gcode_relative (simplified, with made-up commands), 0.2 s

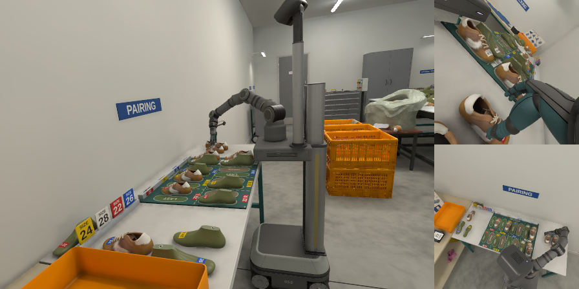R 493 -147 82, -1 1 -100, -1 100 1, 66, tips 12 0 105, 18 78 106, 4 78 105. Base. Camera 38 1365 464, 27 -93 -24, -96 -25 -9

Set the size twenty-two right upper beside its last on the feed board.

G91 G1 X0.6 Y-0.7 Z-5.0 A0.0 B0.0 C0.0 S65.9
